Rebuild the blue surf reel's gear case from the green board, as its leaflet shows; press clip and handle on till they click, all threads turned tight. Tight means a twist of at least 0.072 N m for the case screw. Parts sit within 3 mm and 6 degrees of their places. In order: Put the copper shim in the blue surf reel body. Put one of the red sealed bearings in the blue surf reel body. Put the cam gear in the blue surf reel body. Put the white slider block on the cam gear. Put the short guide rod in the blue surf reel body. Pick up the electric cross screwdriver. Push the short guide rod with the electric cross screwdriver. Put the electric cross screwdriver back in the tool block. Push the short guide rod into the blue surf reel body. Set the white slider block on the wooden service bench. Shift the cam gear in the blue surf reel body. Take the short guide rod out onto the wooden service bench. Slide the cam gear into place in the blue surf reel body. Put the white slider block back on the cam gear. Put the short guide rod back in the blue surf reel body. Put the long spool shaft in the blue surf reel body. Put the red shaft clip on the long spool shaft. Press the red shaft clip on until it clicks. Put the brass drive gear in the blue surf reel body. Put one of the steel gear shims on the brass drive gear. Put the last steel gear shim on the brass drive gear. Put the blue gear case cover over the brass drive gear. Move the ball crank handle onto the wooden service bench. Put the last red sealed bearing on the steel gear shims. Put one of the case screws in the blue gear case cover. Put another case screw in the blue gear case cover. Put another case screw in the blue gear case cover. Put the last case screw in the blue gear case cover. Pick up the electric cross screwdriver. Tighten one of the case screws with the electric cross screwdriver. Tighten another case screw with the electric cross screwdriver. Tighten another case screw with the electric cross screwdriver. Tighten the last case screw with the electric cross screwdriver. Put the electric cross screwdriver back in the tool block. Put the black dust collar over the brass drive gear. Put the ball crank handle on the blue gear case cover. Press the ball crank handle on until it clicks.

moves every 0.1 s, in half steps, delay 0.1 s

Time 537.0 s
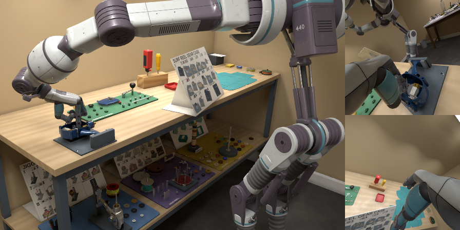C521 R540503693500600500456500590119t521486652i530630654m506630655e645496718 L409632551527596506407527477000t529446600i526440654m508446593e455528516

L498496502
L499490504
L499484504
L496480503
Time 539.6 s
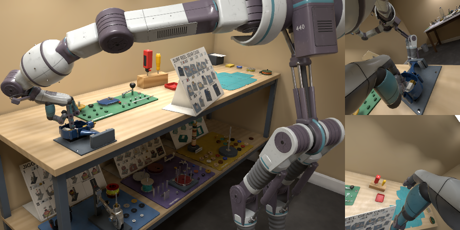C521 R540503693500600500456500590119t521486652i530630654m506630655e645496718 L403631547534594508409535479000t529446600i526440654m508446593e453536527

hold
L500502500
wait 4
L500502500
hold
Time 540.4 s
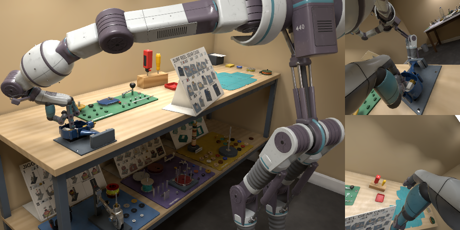C521 R540503693500600500456500590119t521486652i530630654m506630655e645496718 L403631547534594508409535479000t529446600i526440654m508446593e453536528

hold
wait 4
L500502500
hold
hold
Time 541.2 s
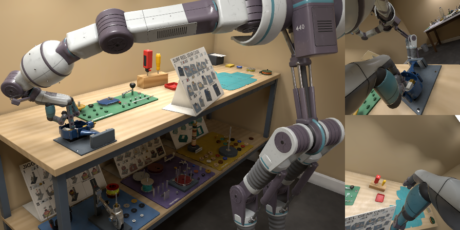C521 R540503693500600500456500590119t521486652i530630654m506630655e645496718 L403632547534594508409535479000t529446600i526440654m508446593e453536528

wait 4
L500502500
hold
L500502500
hold
hold
hold
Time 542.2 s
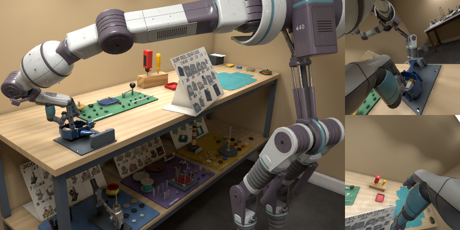C521 R540503693500600500456500590119t521486652i530630654m506630655e645496718 L403632547534594508409535478000t529446600i526440654m508446593e453536528

hold
L502498500
L502496502
hold
hold
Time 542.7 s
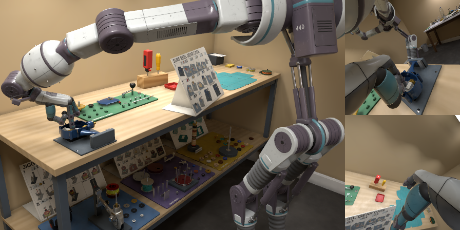C521 R540503693500600500456500590119t521486652i530630654m506630655e645497718 L403632547534594508409535479000t529446600i526440654m508446593e453536527

hold
hold
hold
hold
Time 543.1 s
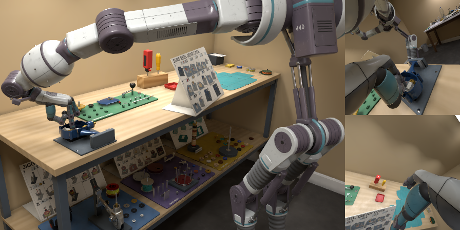C521 R540503693500600500456500590119t521486652i530630654m506630655e645497718 L403632547534594508409535479000t529446600i526440654m508446593e453536527

L502502500
hold
L502500500
hold
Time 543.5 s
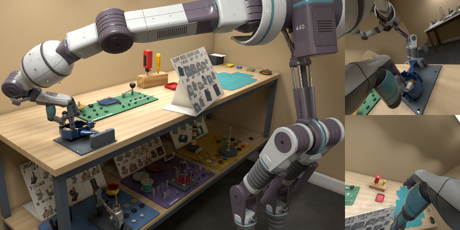C521 R540503693500600500456500590119t521486652i530630654m506630655e645496718 L403632547534594508409535478000t529446600i526441654m508446593e453536527

hold
L500500502
Li500499500
hold
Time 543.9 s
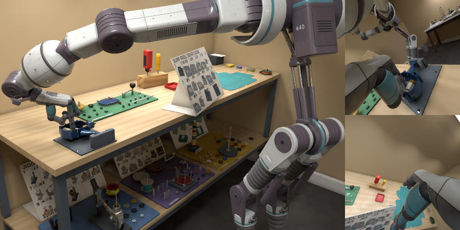C521 R540503693500600500456500590119t521486652i530630654m506630655e645496718 L403632547534594508409535478000t529446600i526441653m508446593e453536527

hold
L502500500i500498501
hold
L502500502i499497501
hold
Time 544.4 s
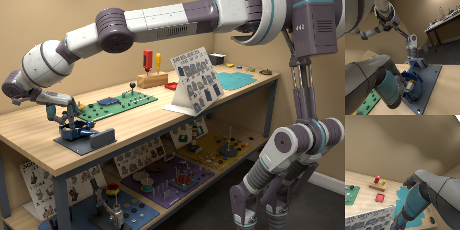C521 R540503693500600500456500590119t521486652i530630654m506630655e645496718 L403632547534594508409534478000t529446600i526441653m508446593e453535527

hold
hold
Li499496501
hold
hold
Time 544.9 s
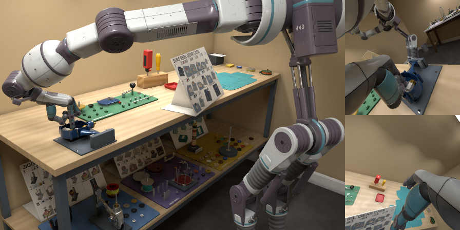C521 R540503693500600500456500590119t521486652i530630654m506630655e645496718 L404632548534594508409534478000t529446600i526442653m508446593e453535527

L502500500
L504500499498498502500i499495501
L504498497499496504500
L506496497501496504500i499494502
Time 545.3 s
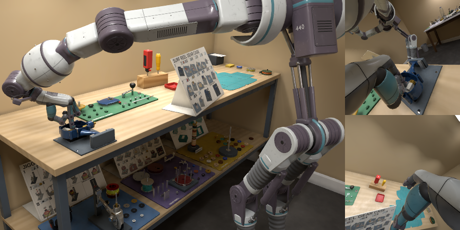C521 R540503693500600500456500590119t521486652i530630654m506630655e645497718 L404632547533594507408534478000t529446600i526442653m508446593e453535526

L506496497501496504500
L504498499498498502500
L502500500498498502500
Li499494502
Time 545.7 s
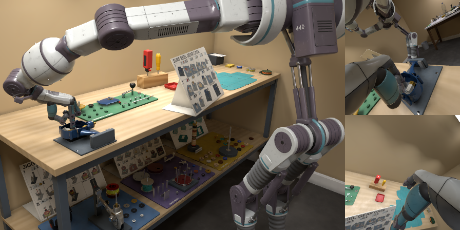C521 R540503692500600500456500590119t521486652i530630654m506630655e645496718 L404631547530595508408531476000t529446600i526441653m508446593e454532521

hold
Li499493502
hold
hold
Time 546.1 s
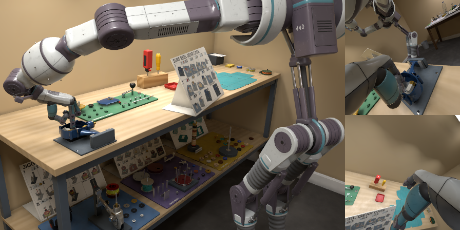C521 R540503693500600500456500590119t521486652i530630654m506630655e645496718 L404631547529595508408530475000t529446600i526441653m508446593e454531521

L504500499500498500500
L506498497500494502500
L506498497498494502500
L506498497498494502500
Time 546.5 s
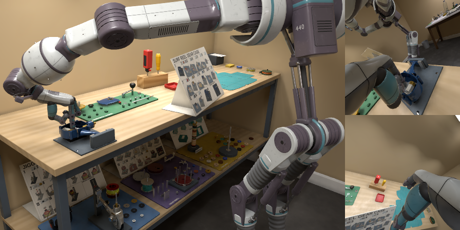C521 R540503693500600500456500590119t521486652i530630654m506630655e645497718 L404631547528596508408529473000t529446600i526441653m508446593e454531519

L506498497499494504500i498492502
L506498497499494504500
hold
hold
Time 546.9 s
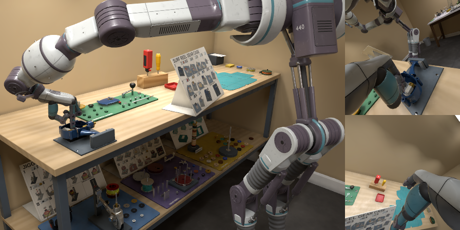C521 R540503693500600500456500590119t521486652i530630654m506630655e645497718 L404630546525597508409526469000t529446600i526441653m508446593e455528515

hold
hold
hold
hold
